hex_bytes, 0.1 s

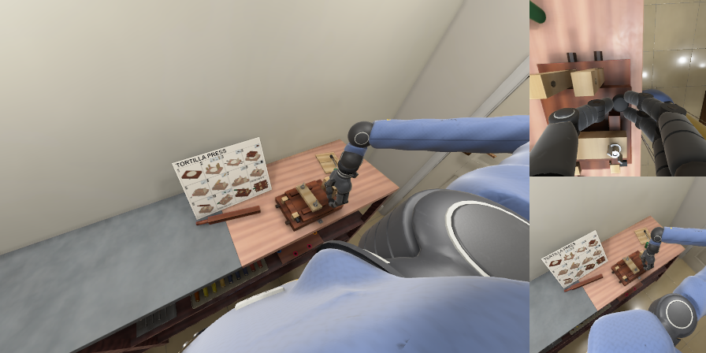R 323 720 482, 0 100 -1, 32 -1 -95, 16, tips 0 -19 177, 15 19 178, -15 21 179. Base. Head -30 49. Camera 1702, 0 75 66, 100 1 0

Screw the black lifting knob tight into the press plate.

7FD7FC801800800800DE48007EE80380081D80380081D804800800800800800
